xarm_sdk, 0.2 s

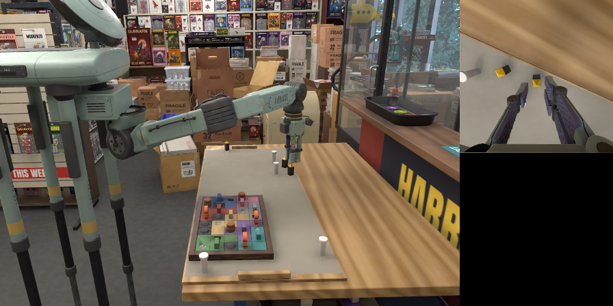R 799 106 84, 0 0 -100, 41 -91 0, 30. Base. Camera 565 -1132 550, 0 94 -34, 100 -1 -2
arm.set_servo_cartesian([799.2, 106.1, 84.1, -179.9, 0.1, 24.4])
arm.set_gripper_position(214)
base.move(0.0, 0.0, 0.0)

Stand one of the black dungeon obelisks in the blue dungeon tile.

arm.set_servo_cartesian([799.1, 105.1, 79.6, -179.9, 0.1, 25.1])
base.move(-0.2, -0.2, 0.0)
